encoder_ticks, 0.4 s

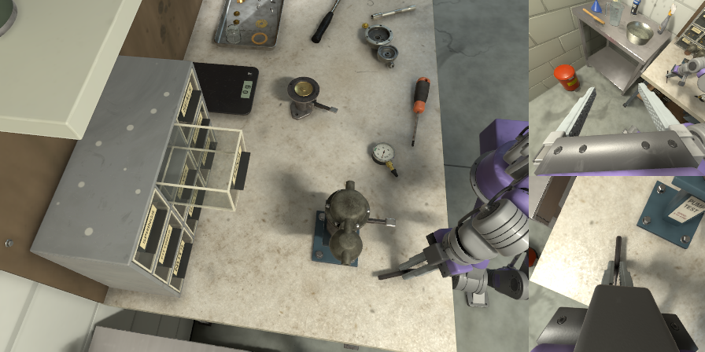R joints 41 -16 118 -8 64 33, 221 -452 32, 14 -38 -92, -94 -34 0, 9. L joints 10 -22 67 53 68 116, 362 62 355, 42 -67 -62, -71 -67 24, 80. Torso joints 286. Camera 434 -681 836, -44 -11 -89, -15 99 -5
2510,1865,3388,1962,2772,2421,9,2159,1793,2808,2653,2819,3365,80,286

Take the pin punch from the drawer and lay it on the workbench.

2509,1873,3405,1962,2773,2422,0,2159,1793,2808,2652,2819,3365,80,286
